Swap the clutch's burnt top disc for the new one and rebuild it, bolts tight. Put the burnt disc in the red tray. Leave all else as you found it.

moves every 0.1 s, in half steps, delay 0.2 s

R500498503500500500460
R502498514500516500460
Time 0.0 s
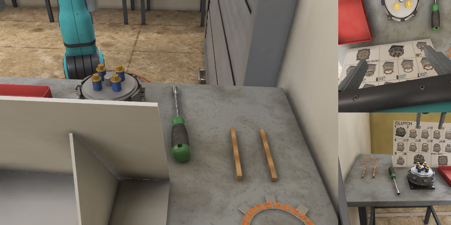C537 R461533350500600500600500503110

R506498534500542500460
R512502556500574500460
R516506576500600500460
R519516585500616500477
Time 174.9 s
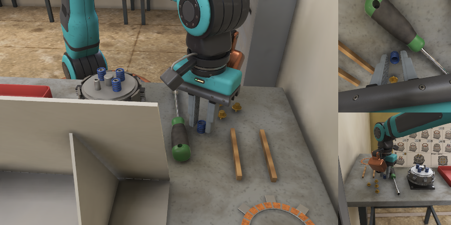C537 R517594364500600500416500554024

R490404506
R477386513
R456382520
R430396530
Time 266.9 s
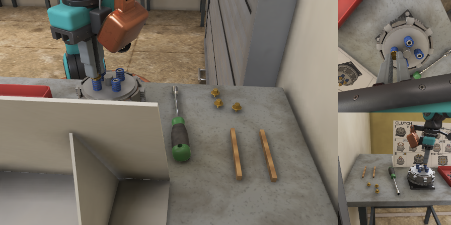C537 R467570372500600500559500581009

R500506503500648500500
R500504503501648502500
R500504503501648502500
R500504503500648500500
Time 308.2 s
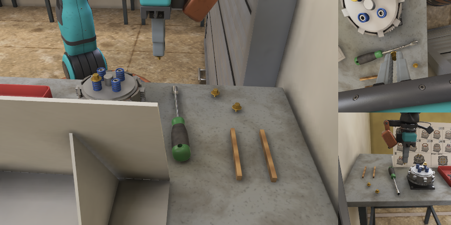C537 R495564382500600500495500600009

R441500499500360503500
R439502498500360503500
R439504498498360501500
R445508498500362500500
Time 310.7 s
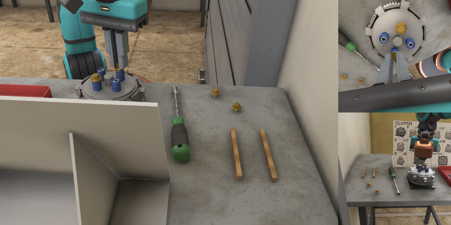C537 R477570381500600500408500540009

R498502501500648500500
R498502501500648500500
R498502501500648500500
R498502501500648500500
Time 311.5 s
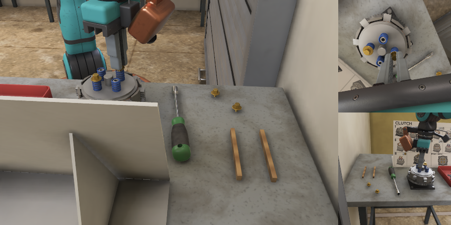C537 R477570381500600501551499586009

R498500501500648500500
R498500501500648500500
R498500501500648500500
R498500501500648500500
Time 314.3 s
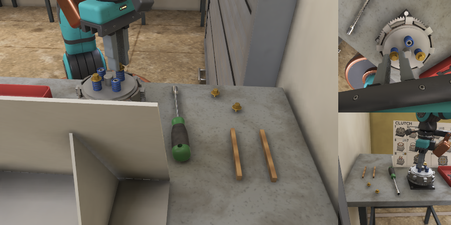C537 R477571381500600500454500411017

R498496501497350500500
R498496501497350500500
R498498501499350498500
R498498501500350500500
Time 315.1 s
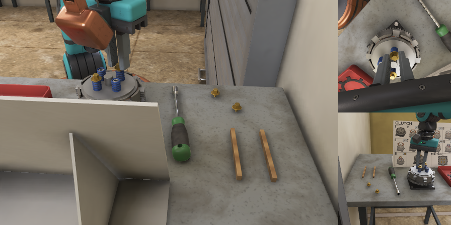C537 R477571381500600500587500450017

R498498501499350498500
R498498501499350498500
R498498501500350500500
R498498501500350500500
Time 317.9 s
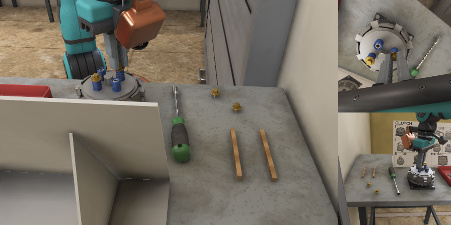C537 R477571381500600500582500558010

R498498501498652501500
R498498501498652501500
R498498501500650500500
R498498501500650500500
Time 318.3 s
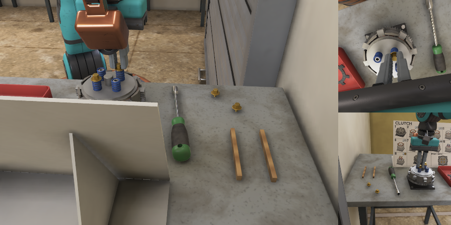C537 R477571381500600500598500479010

R498498501500650500500
R498498501500650500500
R498498501500650500500
R498498501500650500500
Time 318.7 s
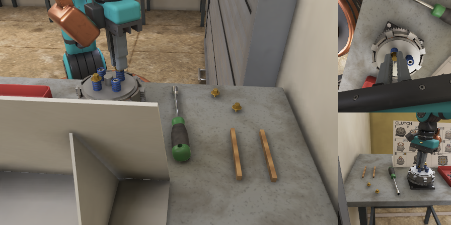C537 R477571381501600500552500414010

R498498501500650500500
R498498501500652500500
R498498501500646500500
R498498501502618499500
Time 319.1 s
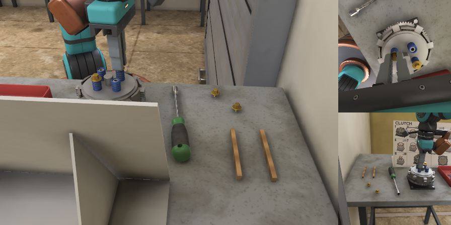C537 R477571381500600500473500404010

R498498501502582499500
R498498501500546500500
hold
R498498501500508500500
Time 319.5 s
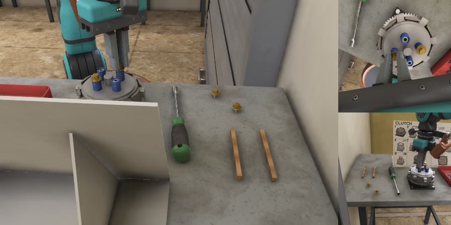C537 R477571381500600500422500437010

hold
hold
R498498501500478500510
R498498501500450500507
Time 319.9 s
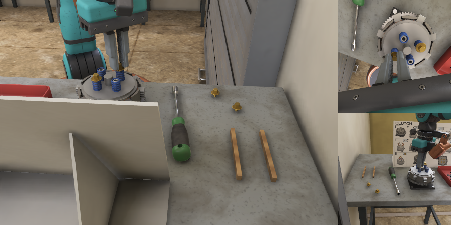C537 R477571381500600500419500442010

R498498501500412500500
R500496503500384500500
R500496503500364500500
R500498503500356500500
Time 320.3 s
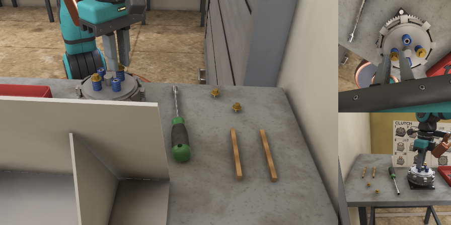C537 R477571381500600500439500421017

R498498501500352500500
R498498501500350500500
R497498503499350498500
R497498503499350498500
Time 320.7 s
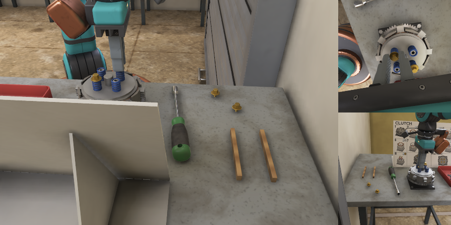C537 R477571381500600501502501400017

R497498503497350500500
R498498501497350500500
R500498503498350501500
R500496503500350500500
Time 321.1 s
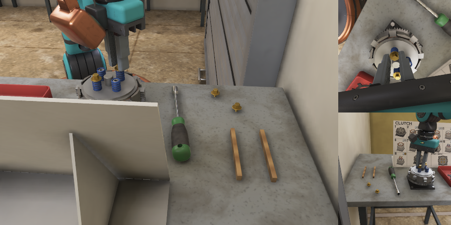C537 R477571381500600500574500433017

R500496503500350500500
R498498501500350500500
R498498501500350500500
R498498501500350500500
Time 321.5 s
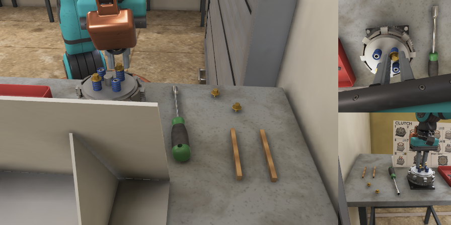C537 R477571381500600500598500519017

R498498501500350500500
R498498501500350500500
R498498501500350500500
R498498501500350500500
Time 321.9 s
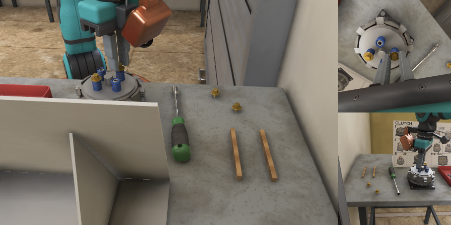C537 R477571381500600500553500585017

R498498501500350500500
R498498501500350500500
R498496501500350500500
R500496503500350500500
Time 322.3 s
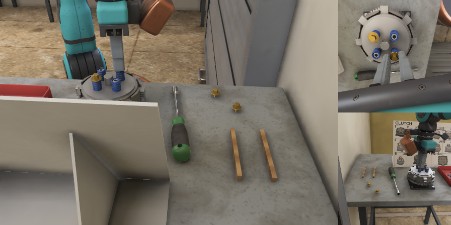C537 R477571381500600499485500599017

R500498503500350500500
R500498503501356502500
R498498501501384502500
R498498501500422500483
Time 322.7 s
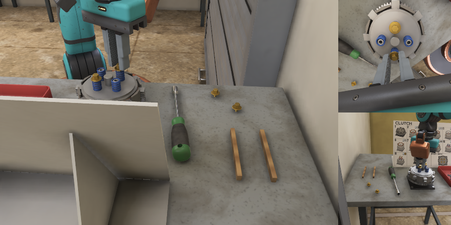C537 R477571381500600499412501548017

R498498501500476500500
R498498501500528500500
R498498501500578500500
R498498501500614500500
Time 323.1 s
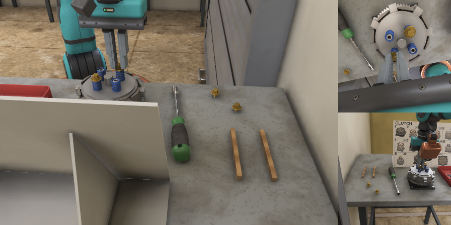C537 R477571381500600500401500511009

R498498501500636500500
R498498501500644500500
R498498501500648500500
R498498501500648500500
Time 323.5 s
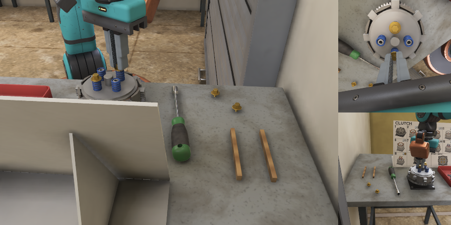C537 R477571381500600500424500565009

R498498501500650500500
R498498501499650498500
R498498501499650498500
R498498501499650498500
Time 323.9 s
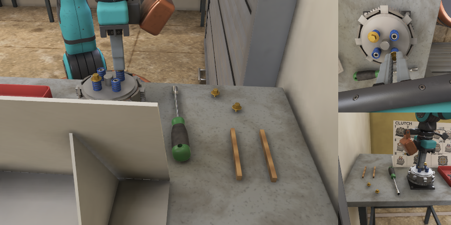C537 R477571381500600500484500599009

R498498501500650500500
R498498501500650500500
R498498501500650500500
R498498501500650500500
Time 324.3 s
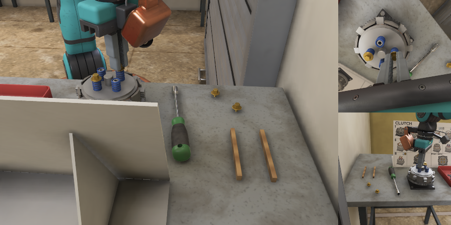C537 R477571381500600500569500572009

R498498501500650500500
R498498501500650500500
R498498501500650500500
R498498501500650500500
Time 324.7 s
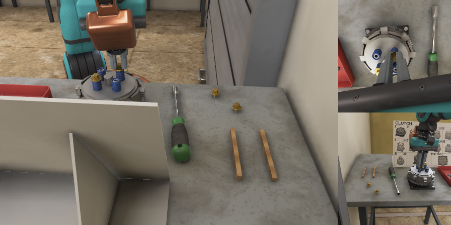C537 R477571381501600500600499499009

R498498501500650500500
R498498501500650500500
R498498501501650502500
R498498501501650502500
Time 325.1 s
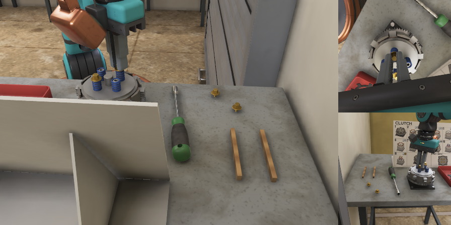C537 R477571381501600500575499434009

R498498501500650500500
R498498501500650500500
R498498501500650500500
R498498501500644500500
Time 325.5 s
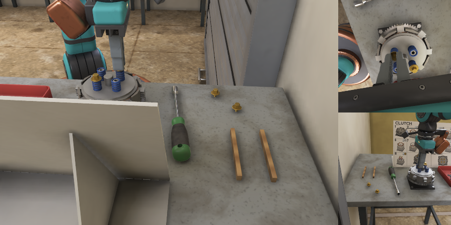C537 R477571381500600500493500400009

R498498501500616500500
R498498501500582500500
R498498501500546500500
hold
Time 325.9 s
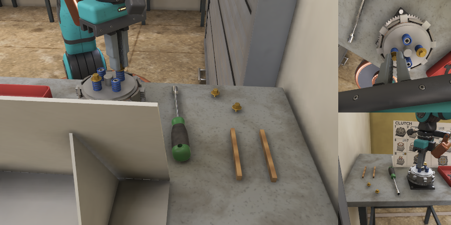C537 R477571381500600500428500431009

hold
R498498501500504500500
hold
hold
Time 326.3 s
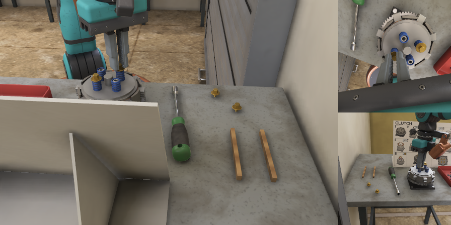C537 R477571381500600500419500441009

hold
R498498501500476500510
R498498501500450500508
R498498501500412500500
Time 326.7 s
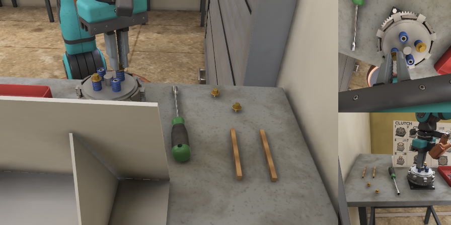C537 R477571381500600500419500442009

R500498503500384500500
R500496503500364500500
R500496503500354500500
R498498501499350498500
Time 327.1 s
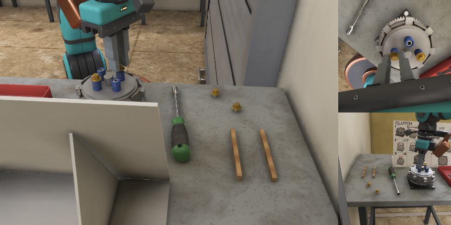C537 R477571381500600500454500411017

R498498501499350498500
R498498501499350498500
R498498501500350500500
R498498501498350501500
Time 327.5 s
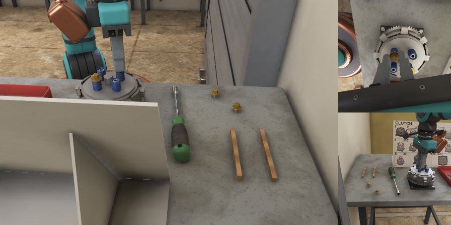C537 R477571381500600500533500405017

R498498501498350501500
R500498503499350498500
R500496503500350500500
R498498501500350500500
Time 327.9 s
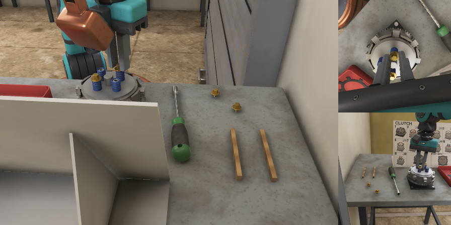C537 R477571381500600500587500450017

R498498501500350500500
R498498501500350500500
R498498501500350500500
R498496501499350498500
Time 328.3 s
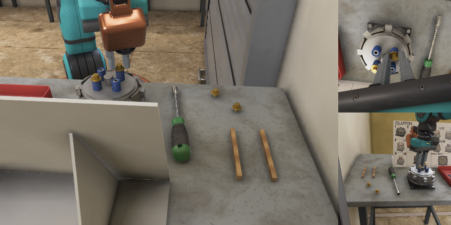C537 R477571381500600500592500539017

R498498501500350500500
R498498501500350500500
R500498503500348500500
R500498503500348500500
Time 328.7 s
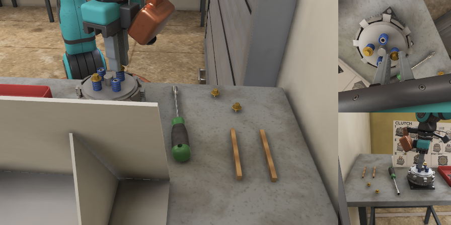C537 R477571381500600500535500594017

R500496503500350500500
R498498501500350500500
R498498501500356500500
R498498501500384500500
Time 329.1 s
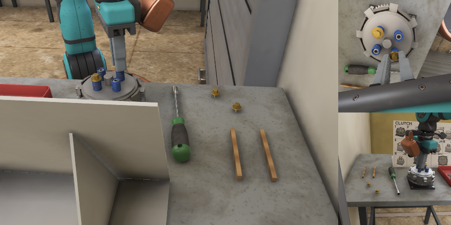C537 R477571381500600500455500589017

R498498501500422500483
R498498501500476500500
R498498501500528500500
R498498501500578500500
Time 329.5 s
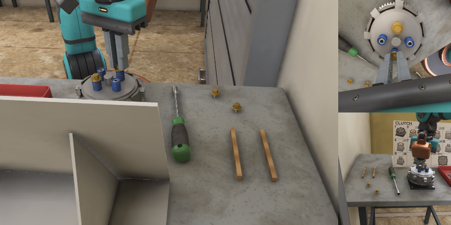C537 R477571381501600500412501548010

R498498501500614500500
R498498501500636500500
R498498501500644500500
R498498501500648500500
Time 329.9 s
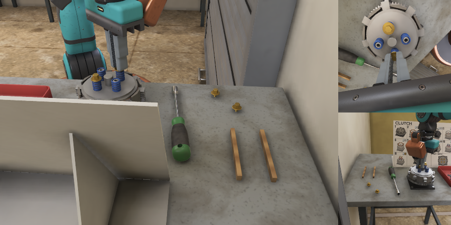C537 R477571381500600500438500579009

R498498501500650500500
R498498501500650500500
R498498501499650498500
R498498501499650498500
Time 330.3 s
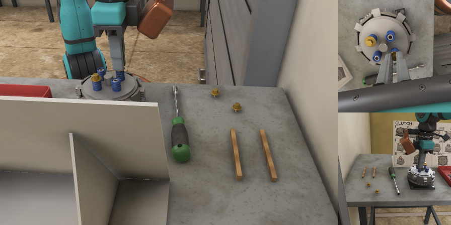C537 R477571381500600500504500600009

R498498501499650498500
R498498501500650500500
R498498501500650500500
R498498501500652500500
